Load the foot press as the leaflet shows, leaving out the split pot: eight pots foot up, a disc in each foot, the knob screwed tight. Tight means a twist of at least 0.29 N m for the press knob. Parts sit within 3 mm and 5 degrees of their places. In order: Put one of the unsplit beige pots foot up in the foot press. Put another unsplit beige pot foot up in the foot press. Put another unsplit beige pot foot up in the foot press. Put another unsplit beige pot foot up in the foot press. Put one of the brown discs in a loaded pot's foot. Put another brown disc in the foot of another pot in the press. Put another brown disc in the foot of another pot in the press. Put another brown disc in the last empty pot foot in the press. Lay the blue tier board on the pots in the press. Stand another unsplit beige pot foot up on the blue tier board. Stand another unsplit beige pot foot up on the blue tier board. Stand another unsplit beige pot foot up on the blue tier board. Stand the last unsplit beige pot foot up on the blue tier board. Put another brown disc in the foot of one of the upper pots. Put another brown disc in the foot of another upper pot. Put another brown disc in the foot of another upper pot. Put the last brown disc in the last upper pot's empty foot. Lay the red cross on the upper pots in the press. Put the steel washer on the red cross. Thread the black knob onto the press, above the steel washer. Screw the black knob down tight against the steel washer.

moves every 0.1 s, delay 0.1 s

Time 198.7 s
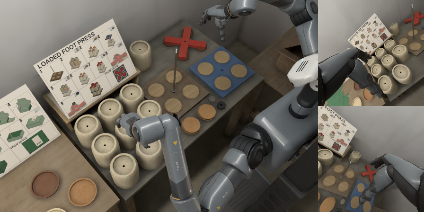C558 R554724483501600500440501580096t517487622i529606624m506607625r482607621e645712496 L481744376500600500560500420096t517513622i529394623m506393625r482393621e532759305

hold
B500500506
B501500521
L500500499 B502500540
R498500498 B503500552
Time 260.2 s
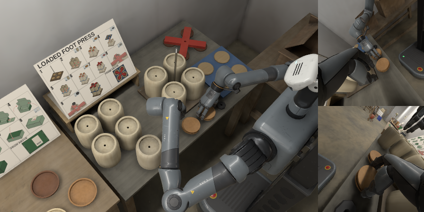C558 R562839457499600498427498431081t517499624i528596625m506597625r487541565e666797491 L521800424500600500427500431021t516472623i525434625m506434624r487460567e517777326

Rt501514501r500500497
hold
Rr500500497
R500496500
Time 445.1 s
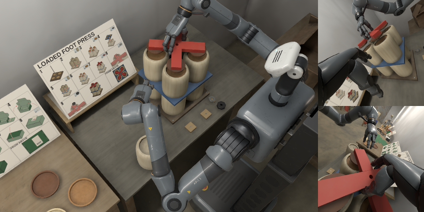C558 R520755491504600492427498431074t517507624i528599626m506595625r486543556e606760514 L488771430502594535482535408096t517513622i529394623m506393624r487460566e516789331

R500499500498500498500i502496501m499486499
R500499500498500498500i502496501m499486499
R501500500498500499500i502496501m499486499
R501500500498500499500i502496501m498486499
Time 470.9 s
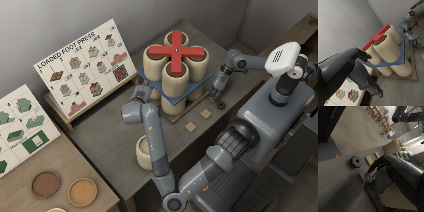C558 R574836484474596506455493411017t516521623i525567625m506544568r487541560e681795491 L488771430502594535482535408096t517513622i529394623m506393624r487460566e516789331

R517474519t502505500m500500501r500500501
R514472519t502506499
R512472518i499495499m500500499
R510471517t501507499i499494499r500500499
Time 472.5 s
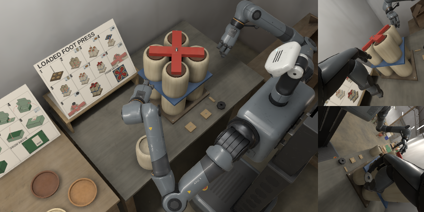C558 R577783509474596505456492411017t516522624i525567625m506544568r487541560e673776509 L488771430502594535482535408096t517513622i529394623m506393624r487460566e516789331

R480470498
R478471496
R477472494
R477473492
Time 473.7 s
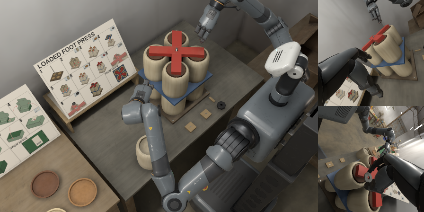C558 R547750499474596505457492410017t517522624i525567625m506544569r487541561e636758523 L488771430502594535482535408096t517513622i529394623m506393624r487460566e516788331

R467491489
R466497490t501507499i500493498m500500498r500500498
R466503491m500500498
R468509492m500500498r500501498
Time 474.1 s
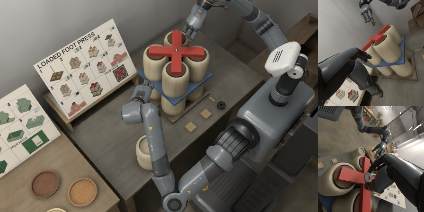C558 R532746494474596504457492410017t516522624i525567625m506544568r487541560e623754521 L488771430502594535482535408096t517513622i529394623m506393624r487460566e516788331

R472514493
R479516496
R487515498
R495513499t501506499i499494499
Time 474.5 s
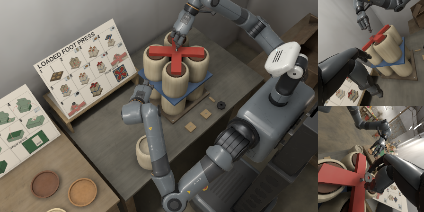C558 R520751491474596504457492410017t516522624i525567625m506544566r487542558e614755519 L488771430502594535482535408096t517513622i529394623m506393624r487460566e516788331

R500511500t501504499i500496499m500500501r500499501
R501507500m500500502r500499502
hold
R500500500m500500502r500500502
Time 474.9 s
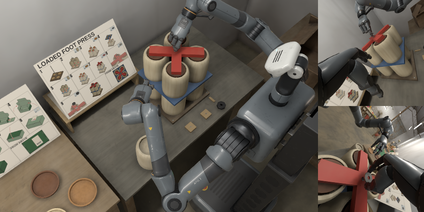C558 R519756491473596504457492410017t516522623i525567625m506544567r487542559e614758519 L488771430502594535482535408096t517513622i529394623m506393624r487460566e516789331

hold
hold
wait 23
R500502500
R501504500
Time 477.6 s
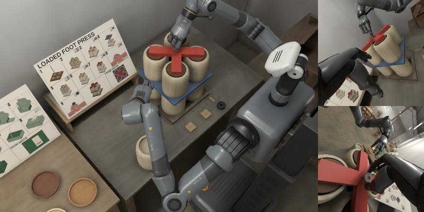C558 R519756491473596504457492410017t516522623i525567625m506544568r487542561e614758519 L488771430502594535482535408096t517513622i529394623m506393624r487460566e516789331

R501505499
R500504500
R500504500e503500501
R500504500e503500501
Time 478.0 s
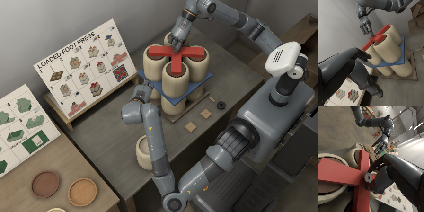C558 R519758491473596504457492410017t516522623i525567625m506544568r487542561e615759519 L488771430502594535482535408096t517513622i529394623m506393624r487460566e516789331

R500503500e504501501
R500503500
R500502500
R500502500
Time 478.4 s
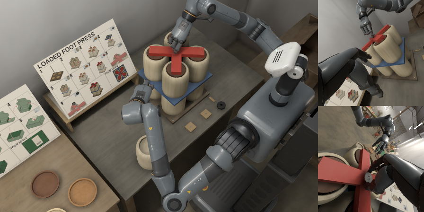C558 R519759491473596504457492410017t516522623i525567625m506544568r487542561e616759519 L488770430502594535482535408096t517513622i529394623m506393624r487460566e516789331

hold
Ri500495499
R500502500t502506500m500500499
Ri500494499r500500499
Rt502507499i499493498m500500498r500500498
Rm500500498
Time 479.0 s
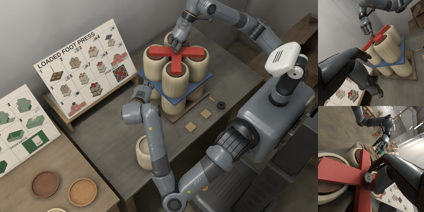C558 R519759491473596504457492410017t516522624i525567625m506544568r487542561e616758519 L488770430502594535482535408096t517513622i529394623m506393624r487460566e516789331

hold
Rm500500499r500501499
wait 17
Rt503506499i500495499
Rt501502500i500498500
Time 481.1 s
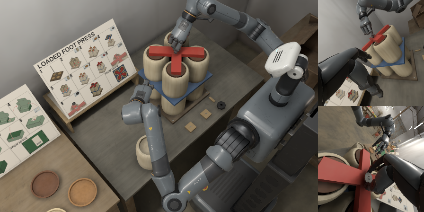C558 R519759491473596504457492410017t515522623i525566624m506544566r487543558e616758519 L488770430502594535482535408096t517513622i529394623m506393624r487460566e516789331

Rt500499500i500501500
Ri500501500
Rt500498500i500501500
Rt500497500i500502500
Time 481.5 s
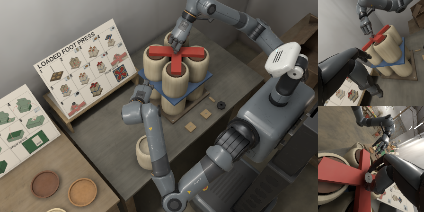C558 R519759491473596504457492410018t515521623i525568625m506544566r487543558e616759519 L488770430502594535482535408096t517513622i529394623m506393624r487460566e516789331

Rt501494500i501506500m500500501r500500501
Rt501489500i501510500m500499505r500499504
Rt502488500m500500506r500498506
Rt502489500m500500506r500498506
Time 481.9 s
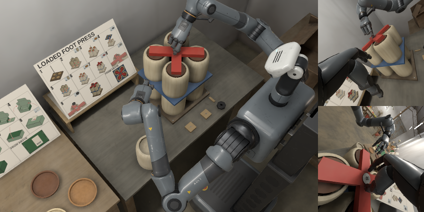C558 R519759491473596504457492410027t515516623i526576625m506543569r487542561e616759519 L488770430502594535482535408096t517513622i529394623m506393624r487460566e516789331

Rt502492501m500500504
Rt502494501m500500503r500500502
R500502501t502496501
R500496501r500500501
R500489502t502498500
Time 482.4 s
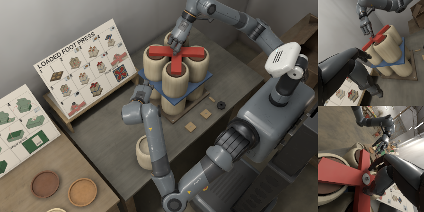C558 R519759490473596504457492410035t516509624i526579625m506544574r487540566e616758519 L488770430502594535482535408096t517513622i529394623m506393624r487460566e516789331

R500484501500500501500t500503500
R500484499t499506500
R501489499
R500495500
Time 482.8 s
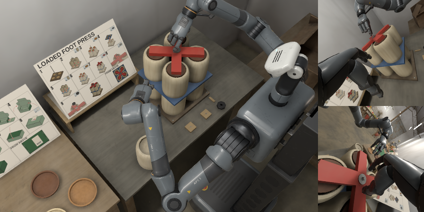C558 R519753491473596504457492410035t517510624i526579625m506544575r487540567e614756519 L488771430502594535482535408096t517513622i529394623m506393624r487460566e516789331

R500499501
R500500500
hold
hold
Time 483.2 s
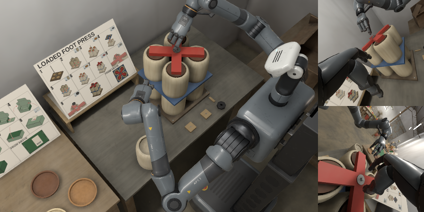C558 R519752491473596504457492410032t517513624i526579625m506544575r487540567e614755519 L488771430502594535482535408096t517513622i529394623m506393624r487460566e516789331

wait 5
Rt500498500i500504501m500500504
Rt500490501i501513502m500502521
Rt500481499i502518500m500523541
Rt500478498i502521497m500556543
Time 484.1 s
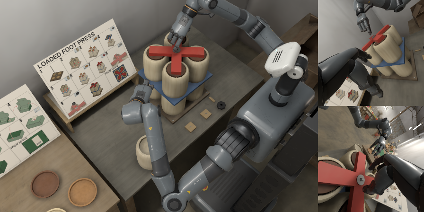C558 R519752491473596504457492410037t517510624i527584626m506543582r487540567e614755519 L488771430502594535482535408096t517513622i529394623m506393624r487460566e516789331

Rt500484497i502515497m500553527
Rm500536508
Rm500517499
Rm500509499
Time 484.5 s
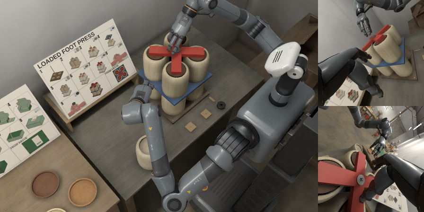C558 R519752491473596504457492410096t517488622i529606623m506598625r487540567e614755519 L488771430502594535482535408096t517513622i529394623m506393624r487460566e516789331

hold
hold
hold
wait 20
R507499505t500507502i500498501m500498500
